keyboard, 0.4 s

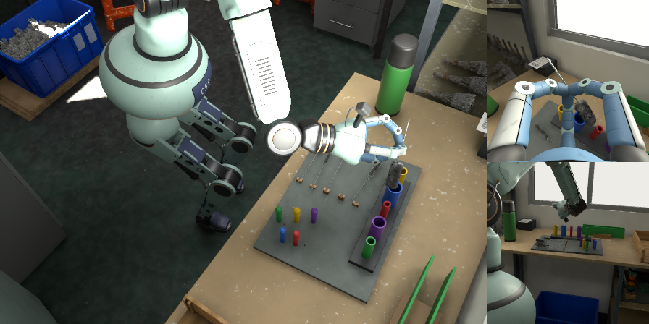R 271 714 550, 98 20 -2, -11 46 -88, 0, tips 0 -8 132, 7 4 132, -7 4 132. Base. Camera 905, -6 80 59, 100 8 0

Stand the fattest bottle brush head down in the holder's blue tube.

> a1 r8 s21 i23 e12 l10
